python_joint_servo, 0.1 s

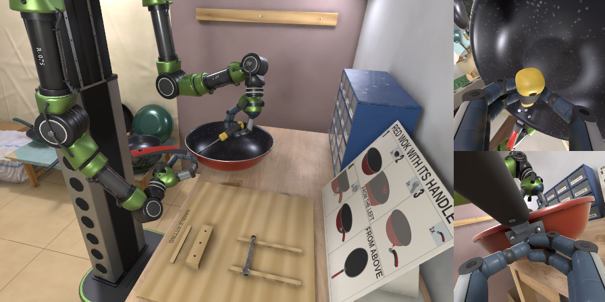R joints -17 -12 52 115 -102 -52, 291 27 929, 57 75 35, 82 -51 -24, 0, tips 0 -8 129, 12 8 131, -12 3 128. L joints -4 -1 115 -161 103 -10, 391 154 1000, -48 -5 -87, 80 -44 -42, 25, tips 0 21 144, 12 -21 145, -12 -21 146. Torso joints 753. Base. Camera 679 -742 1439, -29 82 -49, 94 34 2
right.servo_j([-0.304, -0.215, 0.915, 1.999, -1.781, -0.911])
right.gripper.move(0.000)
right.move_thumb(0.000, -0.008, 0.129)
right.move_index(0.012, 0.008, 0.131)
right.move_middle(-0.012, 0.003, 0.128)
left.servo_j([-0.066, -0.009, 1.999, -2.815, 1.804, -0.177])
left.gripper.move(0.025)
left.move_thumb(0.000, 0.021, 0.144)
left.move_index(0.012, -0.021, 0.145)
left.move_middle(-0.012, -0.021, 0.146)
torso.move(0.753)
base.move(0.000, 0.000, 0.000)

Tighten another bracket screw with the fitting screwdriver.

right.servo_j([-0.304, -0.216, 0.918, 1.999, -1.780, -0.909])
right.move_thumb(0.000, -0.003, 0.126)
right.move_index(0.012, 0.003, 0.128)
left.servo_j([-0.072, -0.014, 2.001, -2.814, 1.801, -0.171])
left.gripper.move(0.010)
left.move_thumb(0.000, -0.006, 0.132)
left.move_index(0.012, 0.001, 0.137)
left.move_middle(-0.012, 0.002, 0.137)
